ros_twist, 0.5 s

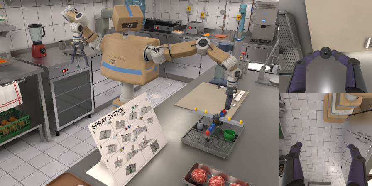R 288 -192 289, 0 0 -100, 0 100 0, 126, tips 0 -74 146, 0 74 147. L -75 756 73, 0 0 -100, -100 1 0, 28, tips 0 23 146, 0 -21 146. Base. Camera 1407 1064 774, -76 -51 -40, -56 83 1

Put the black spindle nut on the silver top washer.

right_twist: {linear: {x: -0.001, y: 0.000, z: 0.000}, angular: {x: 0.00, y: 0.00, z: 0.00}}
right_gripper: {position: 0.126}
right_thumb: {thumb_x: 0.000, thumb_y: 0.000, thumb_z: 0.000}
right_index: {index_x: 0.000, index_y: 0.000, index_z: 0.000}
left_twist: {linear: {x: 0.122, y: 0.004, z: 0.200}, angular: {x: 0.00, y: 0.00, z: 0.46}}
left_gripper: {position: 0.013}
left_thumb: {thumb_x: 0.000, thumb_y: 0.000, thumb_z: 0.000}
left_index: {index_x: 0.000, index_y: 0.000, index_z: 0.000}
cmd_vel: {linear: {x: 0.000, y: 0.000}, angular: {z: 0.000}}
